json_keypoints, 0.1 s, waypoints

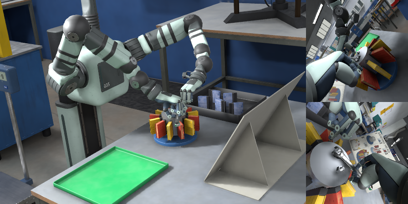R 503 -56 105, 25 -1 -97, 85 49 22, 2, tips 15 29 90, 15 49 92, 5 37 53, -8 36 47. L 463 48 102, 3 -35 -93, -7 93 -36, 0, tips 18 -37 68, 14 -40 105, 5 -37 63, -8 -33 56. Base. Camera 1416 -1277 784, -60 71 -37, 79 61 -9
{"right": {"points": [472.1, -54.5, 221.4, 493.5, -61.5, 103.1, 511.8, -50.9, 107.7], "thumb": [15.0, 29.1, 90.1], "index": [15.2, 49.3, 91.6], "middle": [5.2, 37.4, 52.7], "ring": [-8.3, 35.9, 47.1]}, "left": {"points": [459.6, 90.9, 214.1, 462.7, 57.6, 98.4, 464.1, 39.0, 105.5], "thumb": [17.9, -36.8, 67.5], "index": [14.4, -40.4, 104.7], "middle": [5.1, -36.9, 62.6], "ring": [-7.9, -33.4, 55.9]}, "base": [0.0, 0.0, 0.000]}

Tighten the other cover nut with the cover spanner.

{"right": {"points": [457.0, -58.7, 218.4, 478.8, -69.0, 100.4, 497.1, -62.5, 104.9], "thumb": [16.8, 36.7, 86.8], "index": [18.2, 36.3, 83.1], "middle": [5.2, 37.4, 52.6], "ring": [-8.2, 35.1, 47.9]}, "left": {"points": [458.6, 89.5, 211.9, 462.0, 57.4, 95.9, 463.7, 38.7, 102.9], "thumb": [17.9, -36.8, 67.6], "index": [14.4, -39.3, 104.7], "middle": [4.7, -36.1, 63.4], "ring": [-7.9, -33.4, 55.8]}}
